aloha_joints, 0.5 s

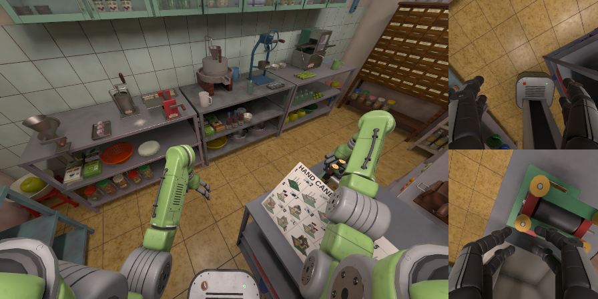R joints 34 18 78 17 59 -147 148, 507 -482 173, 0 0 -100, -54 -84 0, 37, tips 18 -26 146, 18 26 147, -18 23 146, -18 -23 147. L joints -8 -34 89 59 117 152 -146, 435 147 88, 0 0 -100, 0 -100 0, 126, tips 18 74 147, 18 -74 147, -18 -74 147, -18 74 147. Torso joints 687. Base. Camera 114 -1 715, 69 1 -72, 1 -100 0
[-0.137, -0.599, 1.556, 1.038, 2.033, 2.653, -2.542, 1.00, 0.018, 0.074, 0.147, 0.018, -0.074, 0.147, -0.018, -0.074, 0.147, -0.018, 0.074, 0.147, 0.587, 0.307, 1.360, 0.290, 1.028, -2.558, 2.586, 0.29, 0.018, -0.026, 0.146, 0.018, 0.026, 0.147, -0.018, 0.023, 0.146, -0.018, -0.023, 0.147, 0.687, 0.000, 0.000, 0.000]

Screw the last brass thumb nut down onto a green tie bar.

[-0.138, -0.599, 1.557, 1.038, 2.033, 2.653, -2.542, 1.00, 0.018, 0.074, 0.147, 0.018, -0.074, 0.147, -0.018, -0.074, 0.147, -0.018, 0.074, 0.147, 0.587, 0.307, 1.361, 0.289, 1.028, -2.558, 2.586, 0.21, 0.018, -0.021, 0.146, 0.018, 0.021, 0.146, -0.018, 0.020, 0.146, -0.018, -0.019, 0.147, 0.687, 0.000, 0.000, 0.000]
